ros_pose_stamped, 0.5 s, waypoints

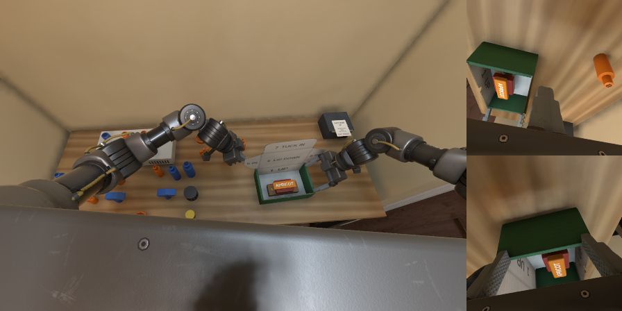R 436 -298 82, -10 47 -88, -98 -20 0, 99. L 467 -5 152, 9 -47 -88, 98 21 -1, 0. Base. Head 4 62. Camera 113 7 834, 47 3 -88, 7 -100 0
right_pose: {position: {x: 0.4365, y: -0.2975, z: 0.0820}, orientation: {x: -0.752, y: 0.612, z: 0.191, w: 0.154}}
right_gripper: {position: 0.0995}
left_pose: {position: {x: 0.4674, y: -0.0046, z: 0.1516}, orientation: {x: 0.609, y: 0.754, z: -0.157, w: 0.189}}
left_gripper: {position: 0.0000}
base: {forward: 0.0000, left: 0.0000, turn_left: 0.000}
head: {pan: 0.071, tilt: 1.083}

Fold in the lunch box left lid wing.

right_pose: {position: {x: 0.4356, y: -0.2978, z: 0.0730}, orientation: {x: -0.752, y: 0.613, z: 0.187, w: 0.150}}
right_gripper: {position: 0.1002}
left_pose: {position: {x: 0.4717, y: -0.0205, z: 0.1514}, orientation: {x: 0.610, y: 0.754, z: -0.155, w: 0.189}}
left_gripper: {position: 0.0014}
base: {forward: -0.0001, left: 0.0000, turn_left: 0.000}
head: {pan: 0.069, tilt: 1.083}
